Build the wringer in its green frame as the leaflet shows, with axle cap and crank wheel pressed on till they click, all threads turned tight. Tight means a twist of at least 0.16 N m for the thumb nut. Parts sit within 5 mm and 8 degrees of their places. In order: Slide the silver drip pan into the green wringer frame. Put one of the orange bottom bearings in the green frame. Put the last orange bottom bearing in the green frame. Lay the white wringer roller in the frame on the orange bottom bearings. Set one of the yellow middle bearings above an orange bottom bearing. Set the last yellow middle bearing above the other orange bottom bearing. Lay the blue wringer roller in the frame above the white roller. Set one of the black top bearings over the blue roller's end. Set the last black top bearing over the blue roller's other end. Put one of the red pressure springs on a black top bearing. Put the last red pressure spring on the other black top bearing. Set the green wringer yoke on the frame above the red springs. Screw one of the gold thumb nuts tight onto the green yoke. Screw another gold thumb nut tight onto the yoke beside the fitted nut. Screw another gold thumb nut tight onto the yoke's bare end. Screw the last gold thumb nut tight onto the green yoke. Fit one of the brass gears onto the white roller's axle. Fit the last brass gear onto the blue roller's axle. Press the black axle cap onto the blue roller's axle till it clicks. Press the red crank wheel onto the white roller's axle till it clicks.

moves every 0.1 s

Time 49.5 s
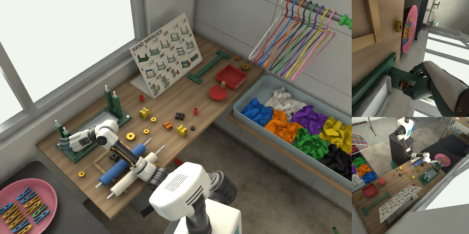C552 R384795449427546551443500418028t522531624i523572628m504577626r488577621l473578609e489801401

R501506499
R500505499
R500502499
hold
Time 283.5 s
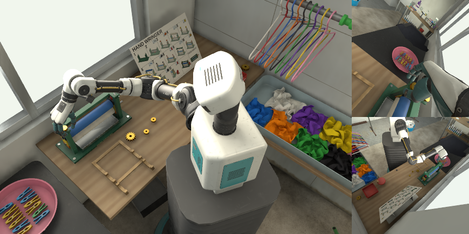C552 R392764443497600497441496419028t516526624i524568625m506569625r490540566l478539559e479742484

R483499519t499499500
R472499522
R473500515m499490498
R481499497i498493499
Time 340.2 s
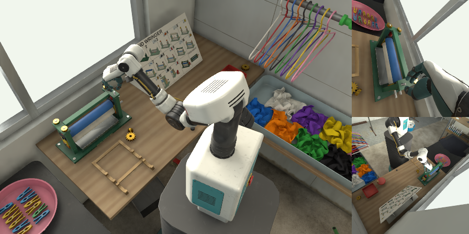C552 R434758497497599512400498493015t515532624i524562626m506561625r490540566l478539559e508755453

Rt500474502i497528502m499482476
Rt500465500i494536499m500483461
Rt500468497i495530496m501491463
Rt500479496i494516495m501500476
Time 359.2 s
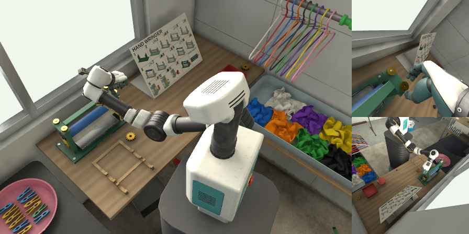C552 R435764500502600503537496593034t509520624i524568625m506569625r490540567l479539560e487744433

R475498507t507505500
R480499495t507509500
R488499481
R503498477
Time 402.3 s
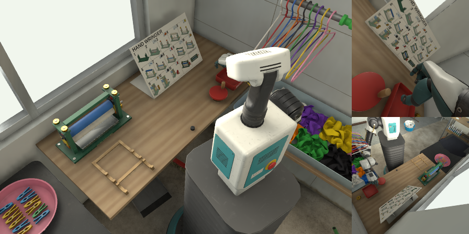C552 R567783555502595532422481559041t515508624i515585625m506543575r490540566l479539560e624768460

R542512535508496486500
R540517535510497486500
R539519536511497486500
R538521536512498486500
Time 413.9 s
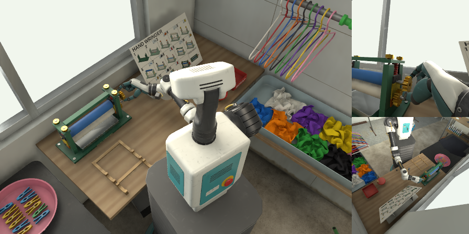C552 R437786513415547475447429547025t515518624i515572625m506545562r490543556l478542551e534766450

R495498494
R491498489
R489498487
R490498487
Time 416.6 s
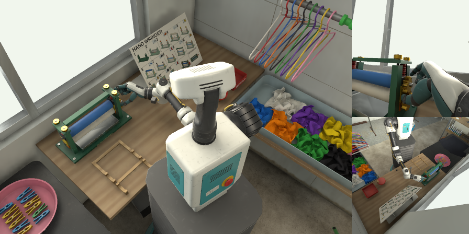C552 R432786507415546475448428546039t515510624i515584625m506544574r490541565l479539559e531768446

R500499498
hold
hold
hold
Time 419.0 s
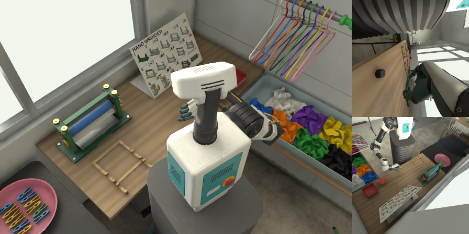C552 R513798486426566513463476410022t515522624i515572625m506544574r490540566l479539560e603762441

R537510483520484495500
R530509487516487496500
R517505492509492497500
R505501497503497499500
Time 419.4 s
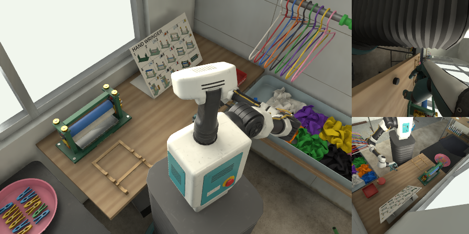C552 R526802481427567515480500402022t515522624i515572625m506544574r490540566l479539560e614753439

hold
hold
hold
hold
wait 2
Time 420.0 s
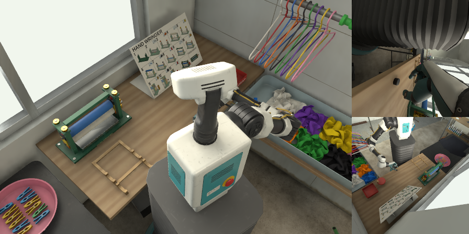C552 R526802480427567515480500402022t515522624i515572625m506544574r490540566l479539560e614753440

hold
R499499501
hold
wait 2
R499510500
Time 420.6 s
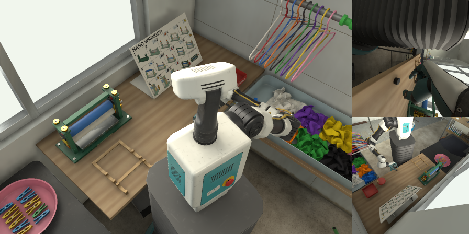C552 R526802481427567515480500402022t515522624i515572625m506544574r490540566l479539560e614753440

R498521500
R498524500
R499517500
R499509500
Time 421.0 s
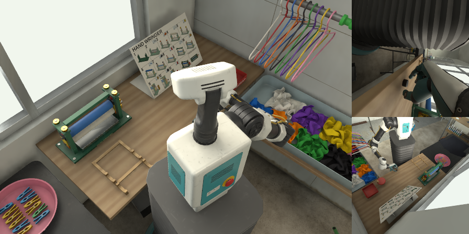C552 R526810481427567515480500402022t515522624i515572625m506544574r490540566l479539560e609760436

hold
hold
hold
hold
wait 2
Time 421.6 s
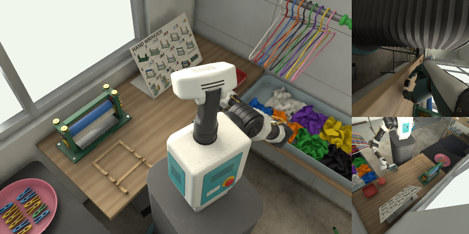C552 R526811481427567515480500402022t515522624i515572625m506544574r490540566l479539560e608761436

Rt500511500i500489500
hold
Rt500505500i500494500
Rt500504499i500496499m500500499r500500499l500500499
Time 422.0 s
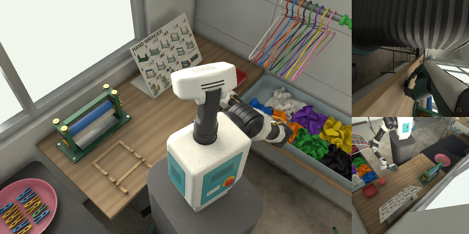C552 R526811481427567515480500402010t515529624i515564626m506544574r490540566l479539560e608761436

Rt500508497i501492497m500500497r500500497l501500497
Rt501512496i502489496
R500494499t501511497m500500497r500500497l501501497
R500486499t501511497m500500497r500500497l501500497
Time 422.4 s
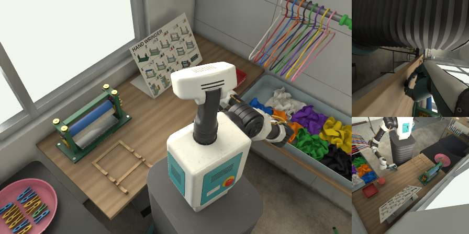C552 R526810481427567515480500402008t515531624i516562624m507544571r490540563l479539556e609761436

R499477500m500500497r500500497l501500498
R499472500m500500497r500500497l500500498
R499477499m500500497r500500497l500500498
R499488499
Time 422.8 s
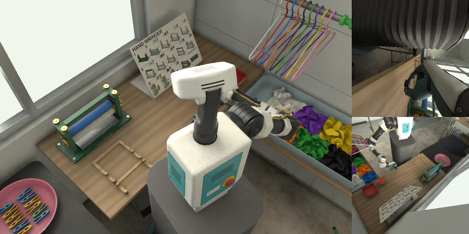C552 R526801481427567515480500402008t515531624i516562624m507544567r490540559l479539553e614753440

Rm500500497r500501498l500501498
hold
Rm500500497r500501498
hold
Rm500501498r499501499l500501499
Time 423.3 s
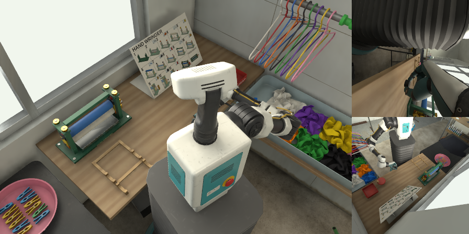C552 R526801481427567515480500402008t515531624i516562624m507545563r490541557l478541551e614753440

hold
hold
R487496505494506501500r500502499l500501500
R474493511487511503500
R462491517481515505500
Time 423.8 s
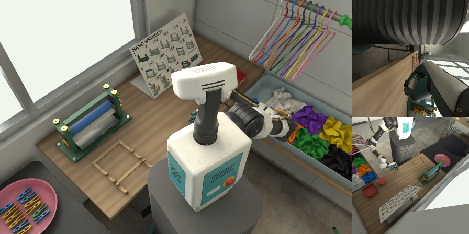C552 R521800483427567515473491404008t515531624i516562624m507545562r490543556l478542551e610757440

R457491520478517506500
R454490521477518506500
R454490522477518505500
R454490522476517505500
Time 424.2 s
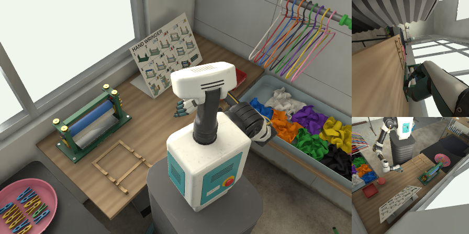C552 R503796492425565511453459422008t515531624i516562624m507545562r490543556l478542551e592768442

R454490522475517505500
R454490523475517505500
R454490523475516505500
R453490523475515505500
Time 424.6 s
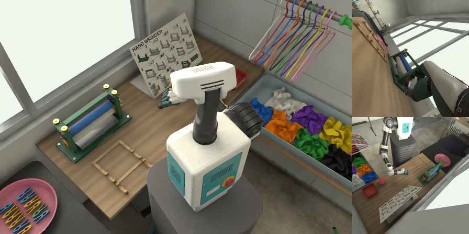C552 R484793501422563505442432455008t515531624i516562624m507545562r490543556l478542551e574773445

R453491524475515504500t502512497i501491498
R452491524474514504500
R452491524473514504500
R453491522473513504500t501510498i501489497
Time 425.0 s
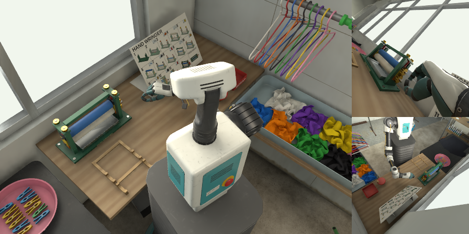C552 R463789511419558497442419495008t516532624i515564625m507545562r490543556l478542551e555772448

R454492520473512504500
R455493516473511504500
R457495510475509503500
R466497497484506502500
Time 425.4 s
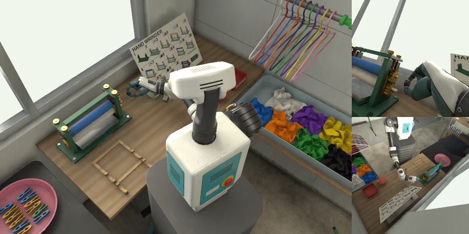C552 R444787517415551487448422534008t516531624i515563625m507545562r490543556l478542551e539768451

R475498486493503501500
R487498487
R496498494
hold
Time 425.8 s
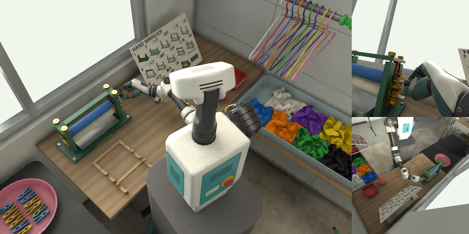C552 R438786514414549486450424541008t516531624i515563625m507545562r490543556l478542551e535769447

hold
hold
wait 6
R500498498
hold
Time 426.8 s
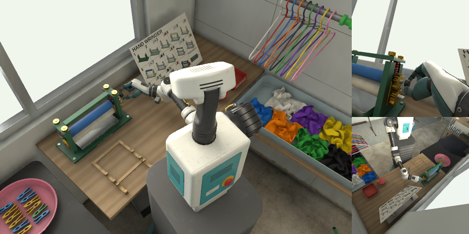C552 R438787514414549486450424540008t516531624i515563625m507545562r490543556l478542551e535769447

R500498498
R500498498
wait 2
R500498498501499501500t500511497i502489497
hold
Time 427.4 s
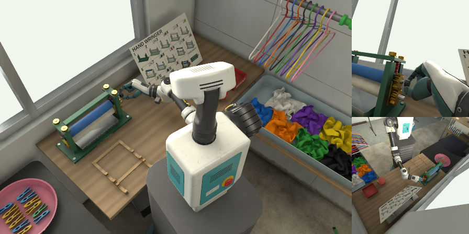C552 R438786513414549486450423540008t516531624i515563625m507545562r490543556l478542551e535769447

R499499497501499501500
R496499494
R495498493
R495498492
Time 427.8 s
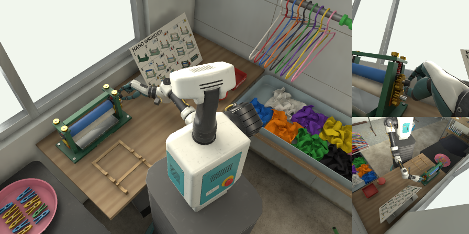C552 R437786512414548486450423539008t515532624i516563625m507545562r490543556l478542551e534769446

R495498493
R495498493
hold
R499498497
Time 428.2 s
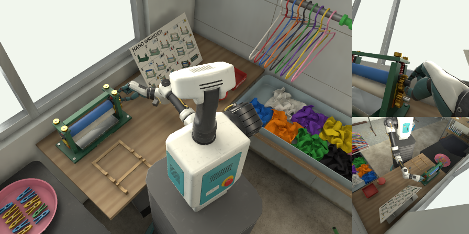C552 R435786510414548486450423539008t515532624i516563625m507545562r490543556l478542551e533770445

hold
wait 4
Rt501505498i500494498
Rt501500500i500499500
Rt500498500i500502500
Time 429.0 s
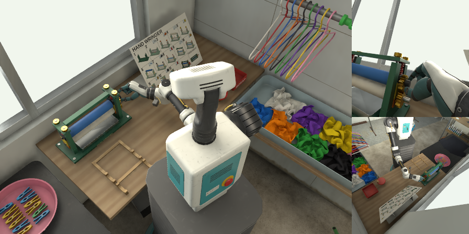C552 R435786510414548486450423539010t514530624i515564625m507545562r490543556l478542551e533770445

Rt500496500i500504500
Rt500492500i500508500m500500502r500499502l500499501
Ri500506500m500499506r500496503l501498505
Ri500503500r500499505l500499503
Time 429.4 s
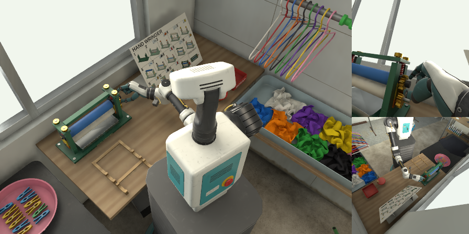C552 R435786510414548485450423539020t514523624i515571625m507544566r490540558l478540554e533770445

Rt501499500m499500506r500499503l501499505
R503499502m499500506r500501505l501499504
R509500507
R513504506m500499503r500501503l500499502
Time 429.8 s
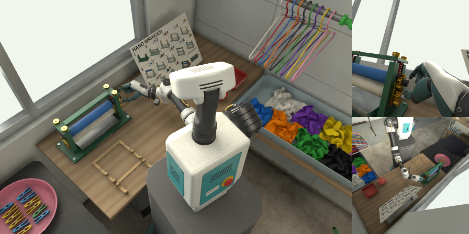C552 R437787512414548486450423539020t515523624i515572625m506544573r490541564l479539558e534769446

R514510497m500500502r500500502
R508511489l500500501
R500505488m500500501r500499501
R494499489r500499501
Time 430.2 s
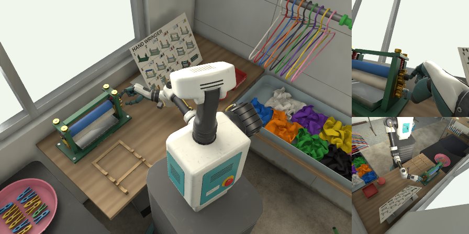C552 R440790509414548486450422539020t515523624i514572625m506543574r490541565l478539559e537771444

R491499489
R491499489
hold
R495498493i502498500
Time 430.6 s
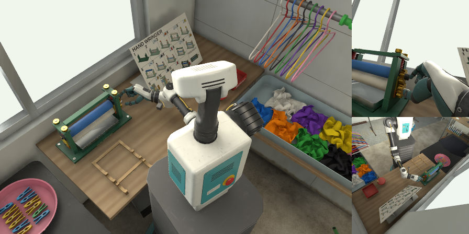C552 R440791509413548487451422540021t515523624i514573625m506543574r490540566l478539559e537772442

R500498499
R505499505i502497501
R510498511
R511498512501499499500
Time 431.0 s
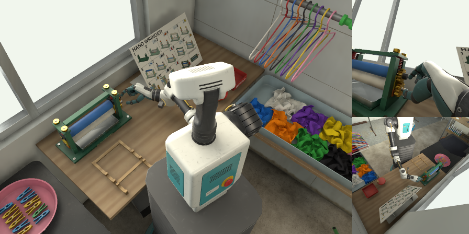C552 R442790511414548486450423539020t515523624i516571626m506543574r490540566l478539559e538771445

Ri499500499
R502499501
Ri499501500
hold
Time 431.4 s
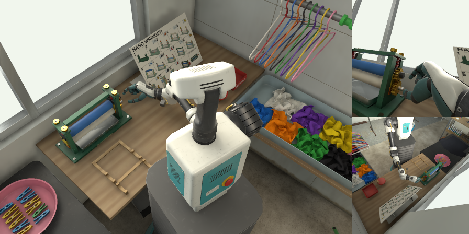C552 R443791513414549486450423539020t515522624i515571625m506543574r490540566l478539559e539770447

hold
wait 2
Rt500498501i500503500m500500501
Rt500485502i500519499m499504511r500499505l501500501
Rt500463497i502539493m498527535r498509529l501498514
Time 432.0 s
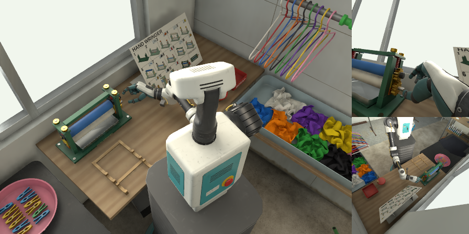C552 R443791513414549486450423539028t515518625i515577626m506544577r490540567l479539560e539770447

Rt498453488i503546486m498565538r496545547l497520540
Rt498460483i503536484m499578520r496580534l492562539
Rt498476484i504521487m500555499r498575510l489584508
Rt502489490m500524493r502547491l491563484
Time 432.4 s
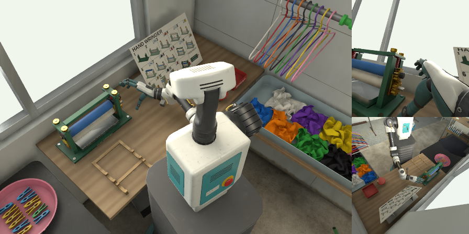C552 R443791513414549486450423539096t513468611i519626610m504620613r486612614l471597604e539770447

Rm500510495r502519491l499524484
Rl502506493
R507498500502500498500t500508508i501488510m500491509r500489509l504495505
R521497502505501493500t500512510m500489510r500488510l502494505
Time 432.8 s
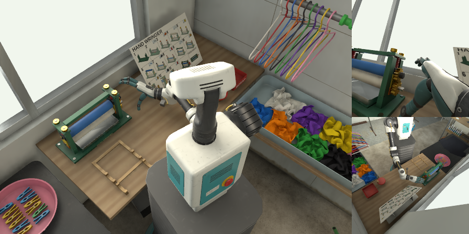C552 R444791513414550486449423538096t515465608i521627609m504628611r488628608l471620590e540770447

R537497505509502486500i500488509m500488509r500488509
R551496507512504481500t500509505m500494504r500494504l500495504
R558496509513506477500i500495503m500495503r500496503
R559497510512509476500t500504502
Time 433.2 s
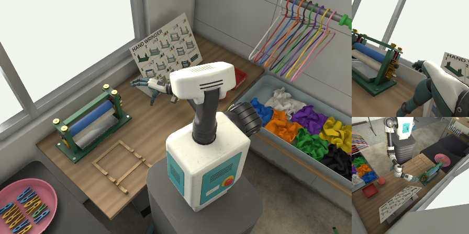C552 R464791517429571500433432530096t515478617i521615618m504615620r488615617l472612597e553775442

R557498510511513476500t500499501i500501500m500499500
R556500510511516476500t500498499i500497502m500497501
R554501509511517477500t500498499i500499501m500499500
R555501509511517478500t500501500
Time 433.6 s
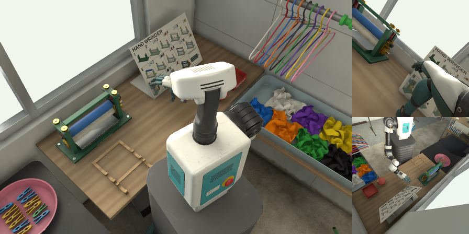C552 R489791523458588524420452536096t515478618i521612620m504612621r488614618l472611597e565779435

R557502508512517478500t500507503i500497501m500499501
R558502507512516477500t500502500i500499500m500501500
R558503507513516477500t500501500i500501499
R558503507514515477500i500502499
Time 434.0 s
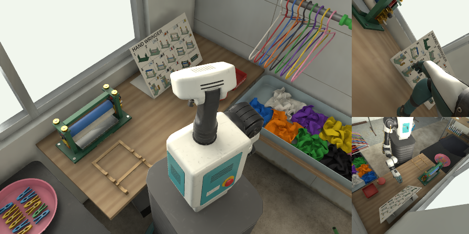C552 R514792527494589545418470549096t515481619i521611620m504613621r488614618l472611597e573780429

R558503507514513476500
R559504507513513475500
R559506507513512475500
R560509507513511474500
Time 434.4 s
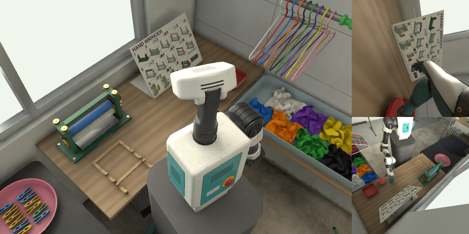C552 R540793531531575559421486559096t515481619i521613620m504613621r488614618l472611597e583779423

R554509507511509476500
R544510506509507480500
R529508504506504486500
R513505501503502493500
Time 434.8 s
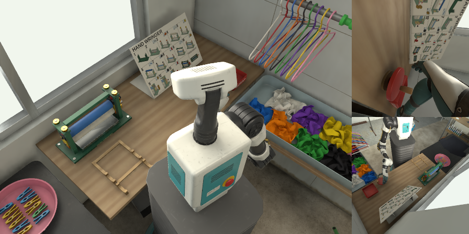C552 R559796534555555563425499566096t515481619i521613620m504613621r488614618l472611597e591776421

hold
hold
R499499500
hold
hold
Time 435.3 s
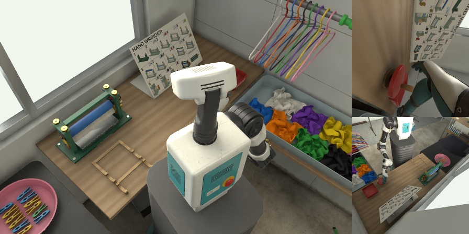C552 R560797534556553563425500566096t515481619i521613620m504613621r488614618l472611597e591776420

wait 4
R499499500
hold
hold
hold
R498510499
R497521499
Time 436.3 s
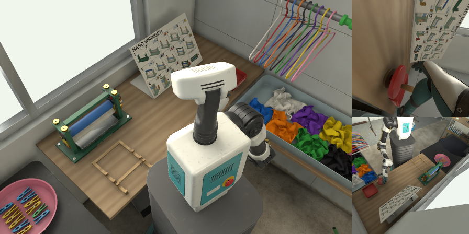C552 R560798534556553563425500566096t515481619i521613620m504613621r488614618l472611597e590777420

R498523499500500499500
R499517500
R499509500
hold
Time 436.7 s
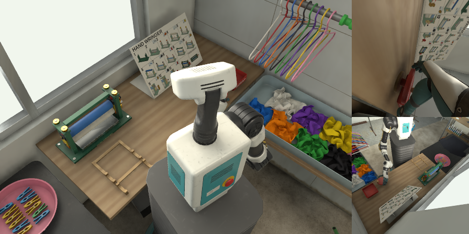C552 R559806534557553563425500566096t515481619i521613620m504613621r488614618l472611597e588778419

hold
hold
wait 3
Rt500510505i500490505m500488504r500487504l500490507
hold
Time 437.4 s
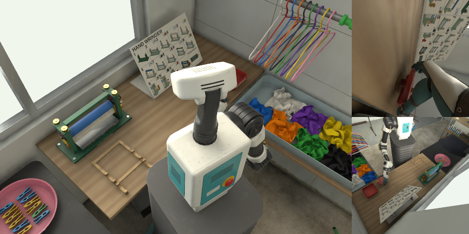C552 R559806534556553563425500566096t515485621i521608623m504607624r488607620l472606601e587778419

Rt500510504i500490504m500489503r500489502l500491506
Rt500507502i500491502m500493501r500494500l500497502
Rt500503501m500498501r500494500l500495503
Rt500520503i499487503m500493501
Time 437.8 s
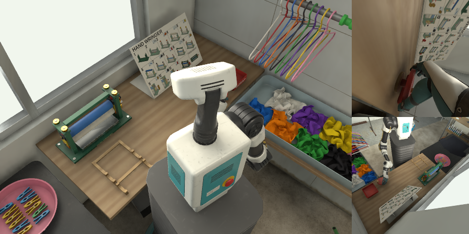C552 R559806534556553563425500566096t515489623i521600625m504601626r488597621l472598606e588778419

Rt501538502i499480503m500489500
Rt501544501i499477503m500487500
R499494500t501544501i499473501m500482499r500498500l501498501
R499486500t501545501i499471501r500495500l501496502
